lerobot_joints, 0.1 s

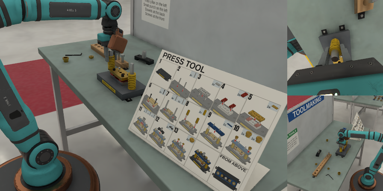R joints 16 -19 115 0 84 96, 448 -113 976, 0 0 -100, 92 -39 0, 33. Base. Camera -460 -871 1418, 74 47 -48, 54 -84 3
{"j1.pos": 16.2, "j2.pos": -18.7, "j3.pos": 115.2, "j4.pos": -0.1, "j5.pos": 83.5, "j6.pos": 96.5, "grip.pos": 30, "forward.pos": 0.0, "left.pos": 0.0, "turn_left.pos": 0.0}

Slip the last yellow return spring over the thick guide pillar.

{"j1.pos": 16.2, "j2.pos": -18.7, "j3.pos": 116.9, "j4.pos": -0.2, "j5.pos": 81.7, "j6.pos": 96.5, "grip.pos": 21, "forward.pos": -0.2, "left.pos": -0.1, "turn_left.pos": 0.0}
